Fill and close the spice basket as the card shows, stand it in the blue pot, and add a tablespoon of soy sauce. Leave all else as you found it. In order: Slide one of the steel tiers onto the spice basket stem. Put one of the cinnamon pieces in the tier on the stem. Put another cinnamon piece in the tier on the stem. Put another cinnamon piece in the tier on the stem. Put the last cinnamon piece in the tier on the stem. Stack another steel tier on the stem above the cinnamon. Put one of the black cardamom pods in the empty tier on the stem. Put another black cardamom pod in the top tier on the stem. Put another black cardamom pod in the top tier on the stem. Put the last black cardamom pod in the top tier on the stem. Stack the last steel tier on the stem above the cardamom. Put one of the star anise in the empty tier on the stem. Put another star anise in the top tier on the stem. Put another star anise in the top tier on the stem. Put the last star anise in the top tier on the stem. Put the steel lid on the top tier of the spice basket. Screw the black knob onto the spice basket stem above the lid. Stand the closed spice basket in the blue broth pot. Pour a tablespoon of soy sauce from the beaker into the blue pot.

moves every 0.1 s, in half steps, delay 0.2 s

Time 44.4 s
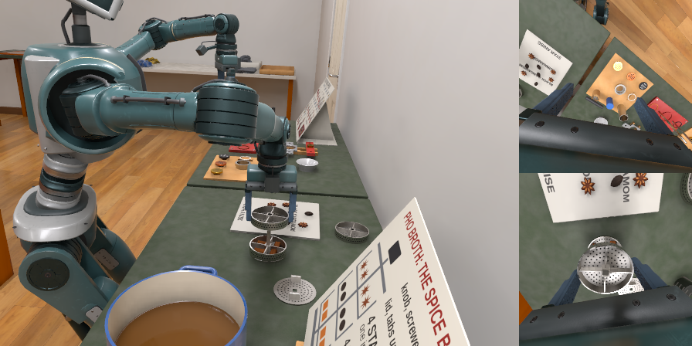C521 R509611460500600500600500501088e490534392 L474560573500600499468501595110e409516610

hold
R500512500
R499524502
R500528500
R500528500e505504509
R498536499
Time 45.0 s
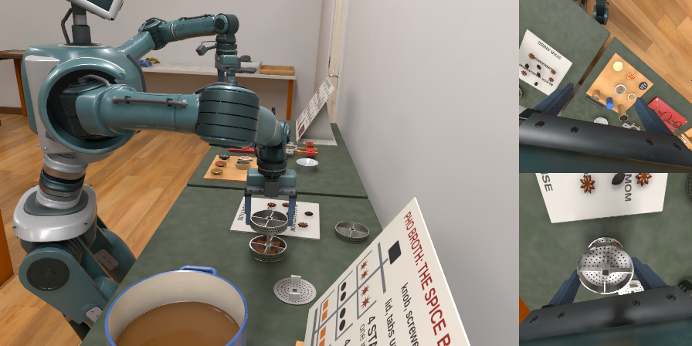C521 R510615461500600500600500501088e490535393 L474560573500600499468501595110e409516610

R500544500
R500546500
R500538500
R500522500
hold
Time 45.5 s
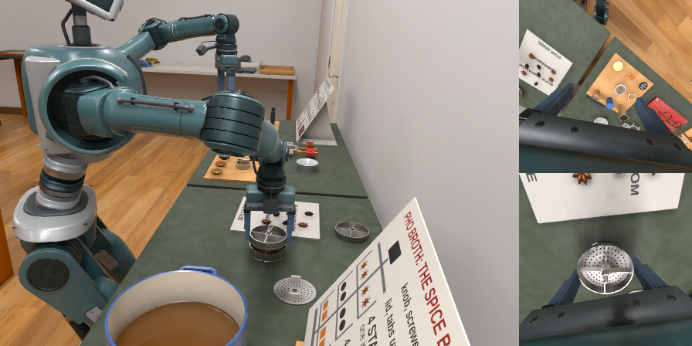C521 R510626460500600500600500501088e492539395 L474559573500600499468501595110e409517610

hold
R500500500500500500515
hold
hold
hold
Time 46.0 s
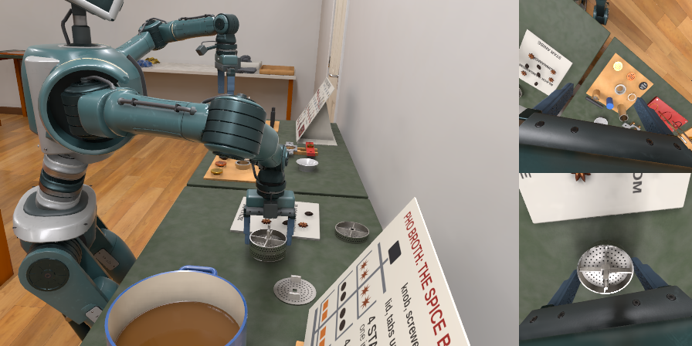C521 R510627461500600500600500501099e492540395 L474560573500600499468501595110e409517610

R500496500
R500470500
R502442501500502500460
R503420508500508500460
R506414518500518500460e497460503
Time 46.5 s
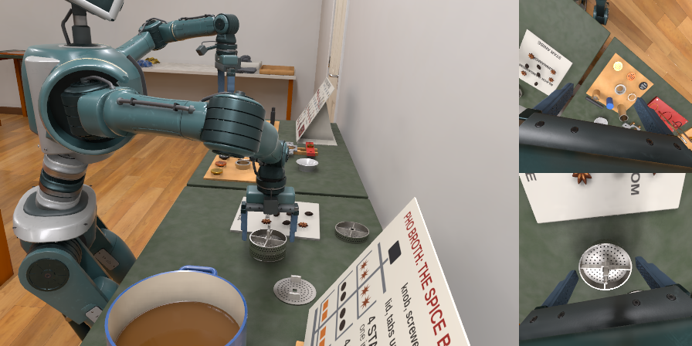C521 R510621461500600500600500500101e491537394 L474560573500600499468501595110e409517610

R514434534500536500460
R521462548500552500460
R522486555500560500460
R522500555500562500461
R521512557500562500500
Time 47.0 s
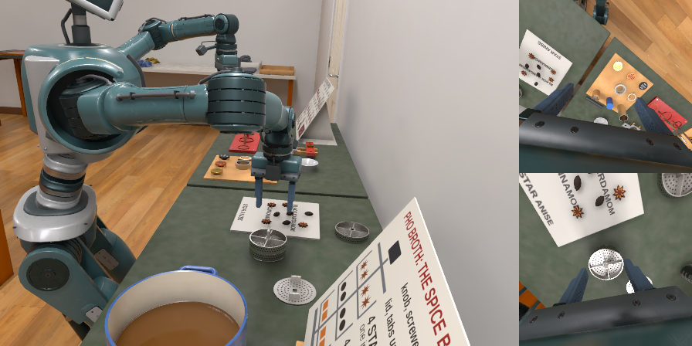C521 R514606470500600500594500465056e494531401 L474560573500600500468500595110e409516610

R523522558501562498500e521504559
R524534556501562498500e519510562
R522544555503562499500e517520562
R520554554502560501500e515526563
R520560550500556500500e512532564
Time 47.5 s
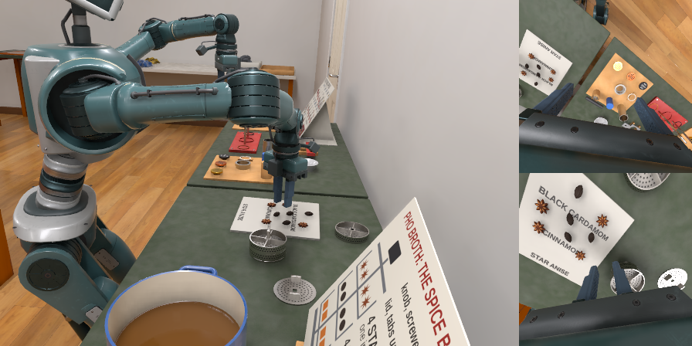C521 R520613485500600500559500419026e500533418 L474560573500600500468500595110e409517610

R516550539501544498500
R511534526501530498500
R505516513501516498500
hold
R500500500500500500500
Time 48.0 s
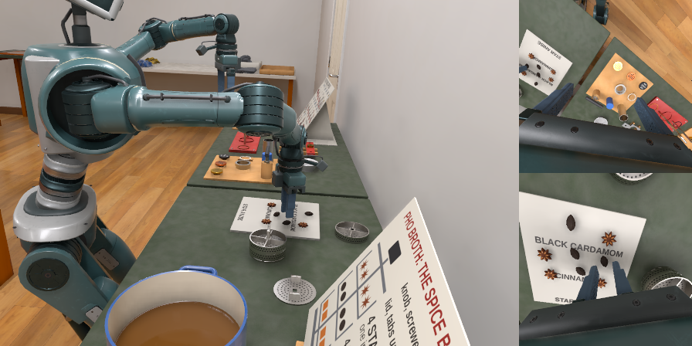C521 R524624494500600500527500404026e502540429 L474560573500600500468500595110e409516610

hold
hold
R500516500
R500530500500498500500
R498534499
R500526500
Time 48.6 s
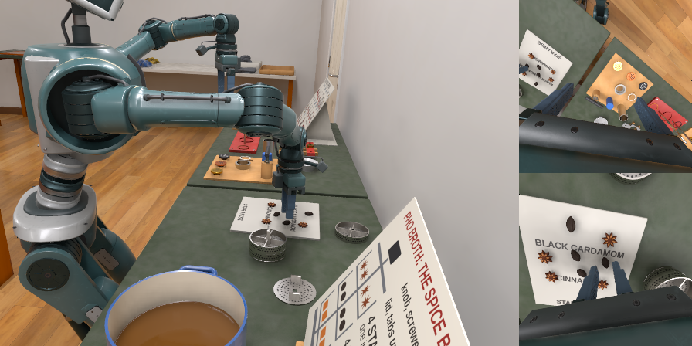C521 R524626494500600500527500404026e502542430 L474560573500600499468501595110e409516610

R498514499
hold
R500500500
R501500498500500500483
hold
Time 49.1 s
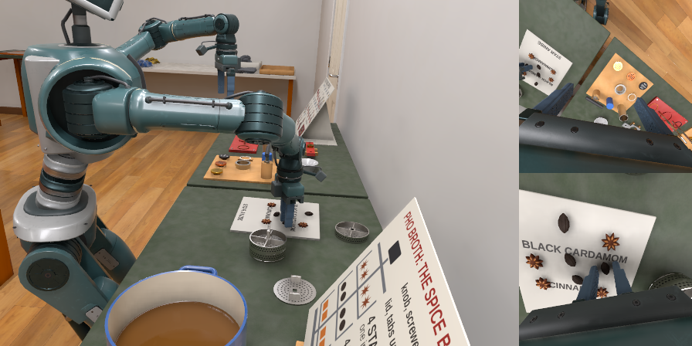C521 R523631494500600500527500404026e502544431 L474560573500600499468501595110e409516610

R500502500
hold
hold
hold
R499468497
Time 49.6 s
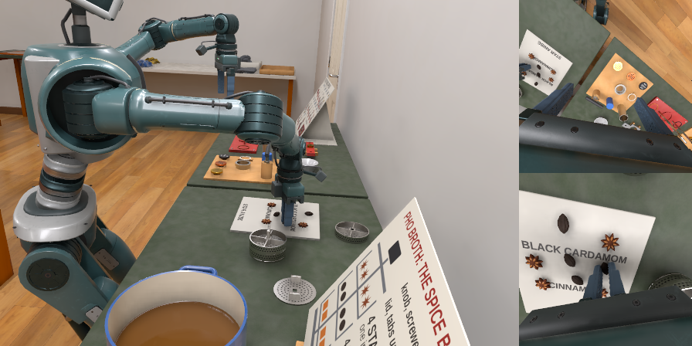C521 R524631494500600500527500404012e502544431 L474559573500600499468501595110e409516610

R499436491500504500500
R498418469500516500500
R494422443500528500500
R493434430500534500500
R491448424500536500500
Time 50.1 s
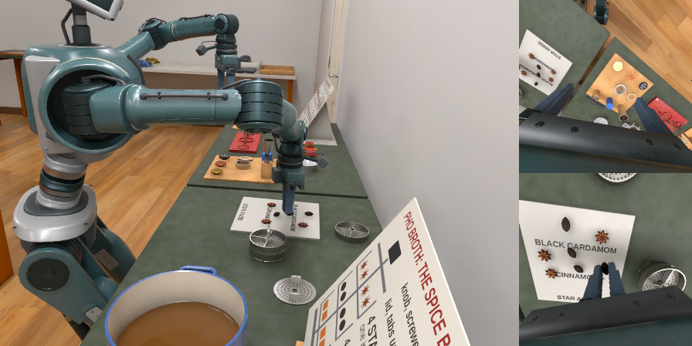C521 R523616488501600500517500401012e500535421 L474560573500600499468501595110e409516610

R490466422499538502500
R490482422499538502500e473482430
R488506425500536500500
R485526437500530500500
R483548462500518500500
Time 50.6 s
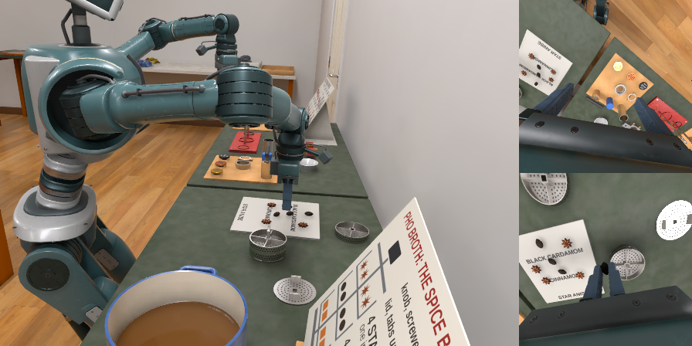C521 R520608467500600501482501402012e494529401 L474560573500600499468501595110e409517610

R485560489
R488556503
R490544504500500500500
R493524501
hold
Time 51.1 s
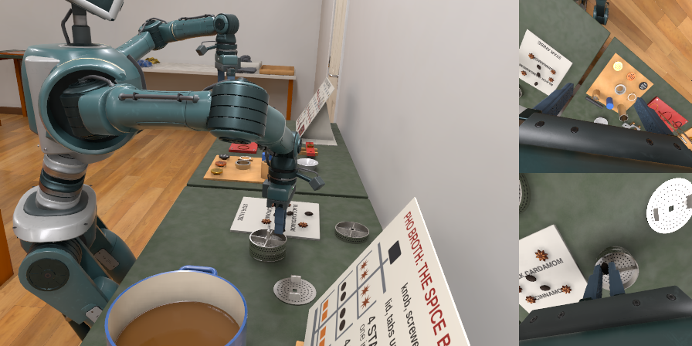C521 R516622463500600500474500403012e494535399 L474560573500600499468501595110e409517610

hold
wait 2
R502500501500500500510
R502500501500500500509
R500500500
hold
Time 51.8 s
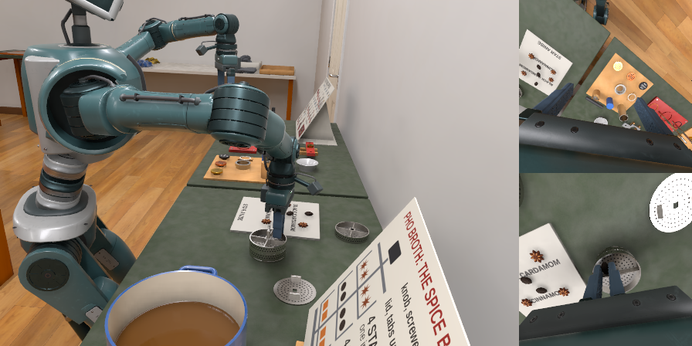C521 R516622463500600501474501403021e494536399 L474560573500600499468501595110e409517610

R503484499
R510456496
R523436508500500500505
R533436529500498500500e508468527
R539458558498494499500
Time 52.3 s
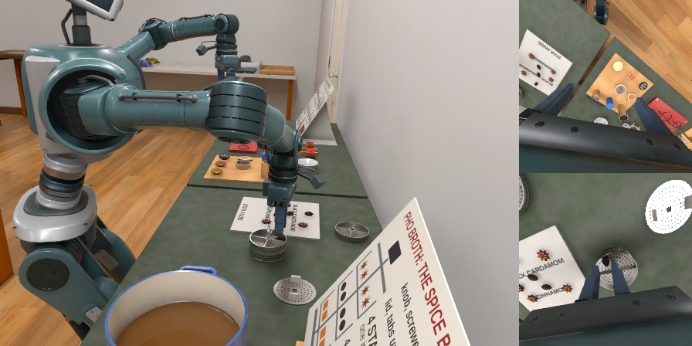C521 R518614463500600501474501403024e493533398 L474559573500600500468500595110e409517610

R540492580500492500500
R540518591499492502500
R541528593500492500500
R539532593500492500500
R538536590500492500500
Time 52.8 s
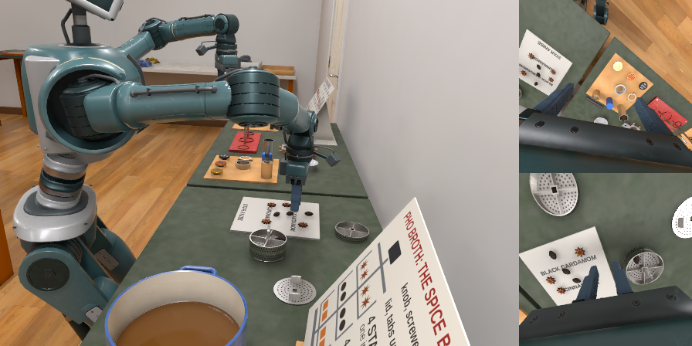C521 R529612484500600500480500402026e500533420 L474560573500600500468500595110e409516610

R537540587500492500500
R536542583501492498500
R529536569501494498500
R523528549501496498500
R514516528
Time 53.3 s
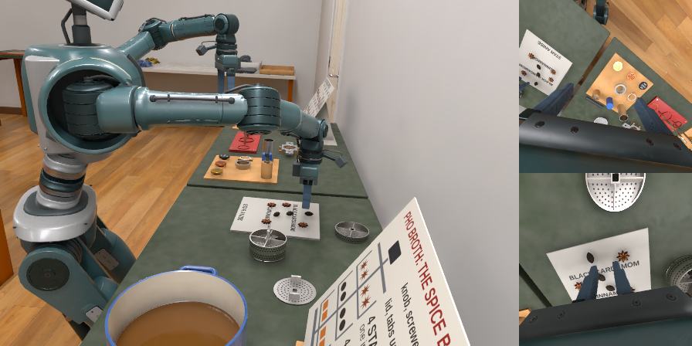C521 R539622506500600499487499401026e500545446 L474560573500600500468500595110e409516610

R506506511
R501502503
hold
hold
hold
R503516499500492500500
